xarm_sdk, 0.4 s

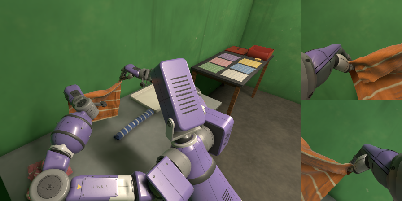R 627 -141 1217, 69 13 -71, 70 13 71, 0, tips 15 40 125, 21 51 126, 4 49 125, -12 47 122. L 623 167 1216, 70 -11 -71, -70 11 -71, 0, tips 13 -46 123, 21 -52 126, 2 -47 124, -12 -47 122. Base. Camera -117 475 1702, 53 -64 -56, -75 -66 5
right.set_servo_cartesian([627.5, -141.5, 1217.2, 135.1, -0.1, 100.9])
right.set_gripper_position(0)
right.move_thumb(15.2, 39.6, 125.3)
right.move_index(21.4, 50.5, 125.7)
right.move_middle(4.0, 48.9, 125.2)
right.move_ring(-12.2, 46.7, 121.9)
left.set_servo_cartesian([623.3, 167.1, 1216.5, -135.1, 0.0, -98.8])
left.set_gripper_position(0)
left.move_thumb(13.2, -45.9, 123.3)
left.move_index(21.2, -52.1, 126.2)
left.move_middle(2.3, -47.1, 124.4)
left.move_ring(-12.3, -47.0, 121.7)
base.move(0.0, 0.0, 0.0)

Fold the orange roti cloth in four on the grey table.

right.set_servo_cartesian([627.5, -142.1, 1217.1, 135.1, -0.2, 100.9])
right.move_thumb(18.8, 75.8, 107.1)
right.move_index(18.5, 29.3, 115.9)
right.move_middle(4.9, 40.0, 120.4)
right.move_ring(-12.2, 46.6, 121.9)
left.set_servo_cartesian([623.4, 166.7, 1216.5, -135.1, 0.1, -98.8])
left.move_thumb(19.5, -75.8, 107.3)
left.move_index(19.0, -29.5, 115.9)
left.move_middle(4.5, -39.9, 120.2)
left.move_ring(-12.3, -47.6, 121.7)
base.move(-14.9, -51.9, 0.0)
